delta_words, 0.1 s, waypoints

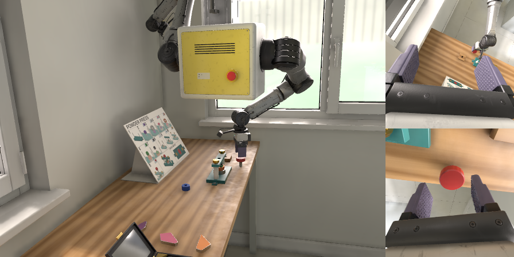R 211 542 1612, 0 100 0, -5 0 100, 65. L -56 4 1904, 82 57 1, 2 0 -100, 94. Base. Camera 620, -1 25 97, 100 4 0

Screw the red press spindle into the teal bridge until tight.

R right 1 down 5 away 2 ccw 1 L down 1 B500500500
